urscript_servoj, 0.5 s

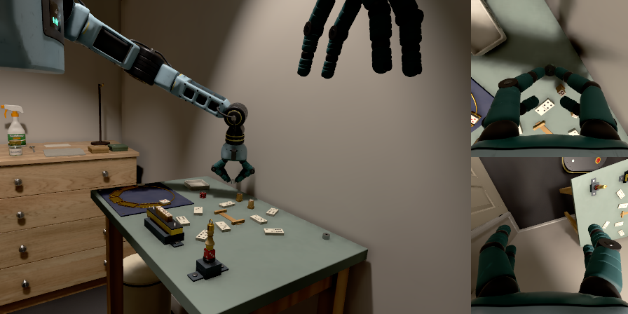R joints 102 70 -89 99 -84 102 120, 462 -359 381, 0 0 -100, 0 100 0, 112, tips 19 -66 131, 19 66 131, -19 66 131, -19 -66 131. L joints 65 30 -90 53 -111 67 8, 578 291 58, 7 16 -98, 93 -37 1, 13, tips 19 15 131, 19 -14 132, -19 -23 109, -19 23 109. Torso joints 822. Base. Camera 212 -667 343, 35 91 -20, 94 -35 6
servoj([1.7862, 1.2192, -1.5456, 1.7343, -1.4585, 1.7816, 2.0989]) # right
rq_move(0) # right
set_thumb([0.019, -0.066, 0.131]) # right
set_index([0.019, 0.066, 0.131]) # right
set_middle([-0.019, 0.066, 0.131]) # right
set_ring([-0.019, -0.066, 0.131]) # right
servoj([1.1280, 0.5238, -1.5761, 0.9248, -1.9437, 1.1705, 0.1399]) # left
rq_move(226) # left
set_thumb([0.019, 0.015, 0.131]) # left
set_index([0.019, -0.014, 0.132]) # left
set_middle([-0.019, -0.023, 0.109]) # left
set_ring([-0.019, 0.023, 0.109]) # left
set_torso([0.822])
set_base([0.000, 0.000, 0.0000])

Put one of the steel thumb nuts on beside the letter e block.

servoj([1.7862, 1.2181, -1.5459, 1.7336, -1.4594, 1.7815, 2.0993]) # right
servoj([1.0894, 0.6586, -1.5532, 1.4878, -2.0061, 1.4223, 1.1853]) # left
rq_move(255) # left
set_thumb([0.019, 0.009, 0.129]) # left
set_index([0.019, -0.004, 0.129]) # left
set_ring([-0.019, 0.024, 0.108]) # left
set_base([0.000, 0.000, -0.0003])
